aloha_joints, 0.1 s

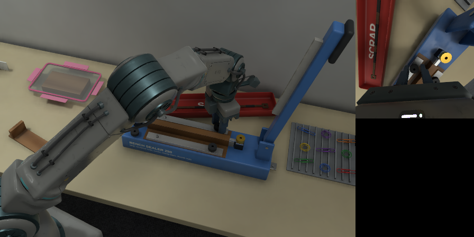R joints 46 45 33 86 -28 57 -147, 586 -248 86, 0 -1 -100, -63 -78 1, 30. Torso joints 496. Base. Camera -138 -466 951, 60 29 -75, 45 -89 2
[0.804, 0.790, 0.574, 1.499, -0.491, 0.995, -2.559, 0.28, 0.496, 0.000, 0.000, 0.000]

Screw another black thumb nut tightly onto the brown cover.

[0.856, 0.813, 0.660, 1.503, -0.564, 1.013, -2.894, 0.28, 0.496, 0.000, 0.000, 0.000]
